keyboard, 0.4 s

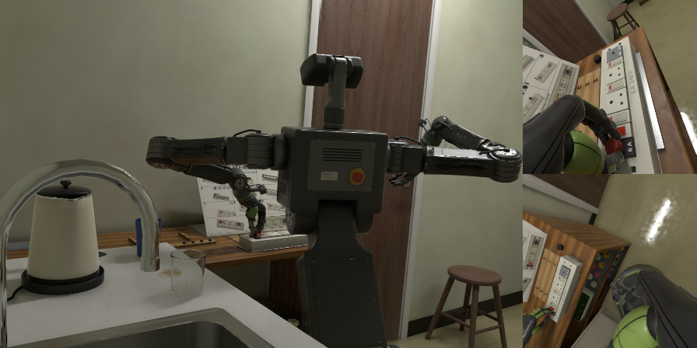R 476 202 1811, -93 33 -13, 26 88 41, 96, tips 15 -12 123, 21 106 124, 4 106 125, -13 107 122, -28 104 102. L 7 464 1824, 1 100 -2, -60 -1 -80, 12, tips 15 -32 124, 23 -58 125, 5 -59 125, -10 -42 56, -22 -42 51. Base. Camera 534, 1 14 99, 100 -6 0

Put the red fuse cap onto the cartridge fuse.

L> r10 x12
